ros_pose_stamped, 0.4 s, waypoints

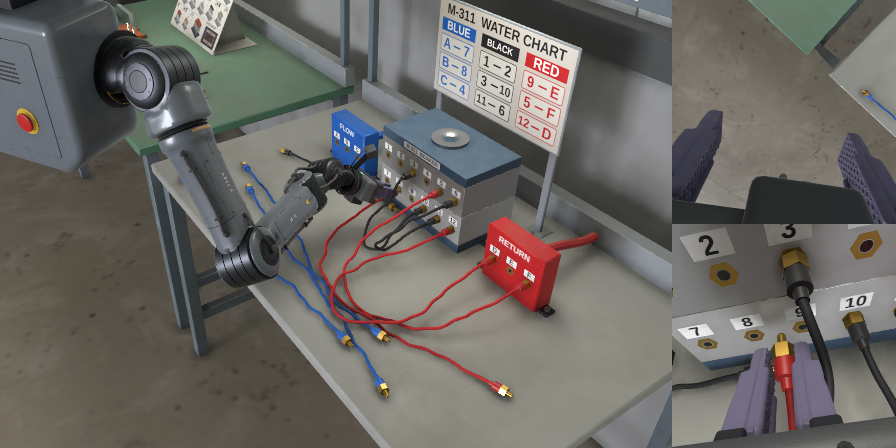R 496 -485 872, 73 -43 -53, -51 -86 0, 18. L 535 397 1316, 0 0 -100, 0 -100 0, 94. Base. Camera -764 -975 1771, 72 36 -59, 44 -90 -1
right_pose: {position: {x: 0.4961, y: -0.4846, z: 0.8717}, orientation: {x: 0.843, y: -0.232, z: 0.468, w: 0.127}}
right_gripper: {position: 0.0180}
left_pose: {position: {x: 0.5350, y: 0.3966, z: 1.3156}, orientation: {x: -1.000, y: 0.000, z: 0.000, w: 0.000}}
left_gripper: {position: 0.0940}
base: {forward: 0.0000, left: 0.0000, turn_left: 0.000}

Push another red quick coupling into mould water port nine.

right_pose: {position: {x: 0.4986, y: -0.5080, z: 0.8496}, orientation: {x: 0.845, y: -0.231, z: 0.465, w: 0.126}}
right_gripper: {position: 0.0000}
left_pose: {position: {x: 0.5346, y: 0.3961, z: 1.3151}, orientation: {x: -1.000, y: 0.000, z: 0.000, w: 0.000}}
